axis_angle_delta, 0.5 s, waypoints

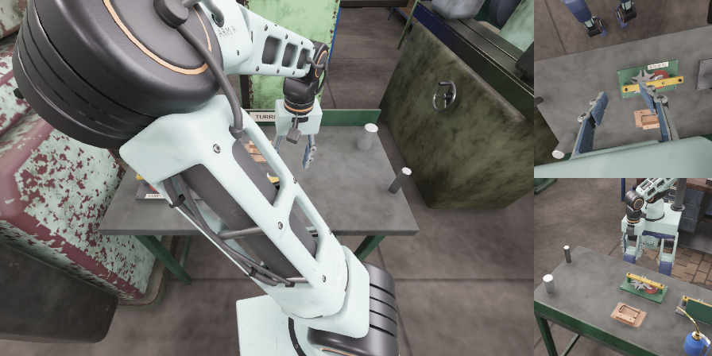R 414 -21 198, 1 0 -100, 9 100 0, 70. Base. Camera -6 122 677, 61 -11 -78, -17 -98 0

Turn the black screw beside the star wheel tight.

done
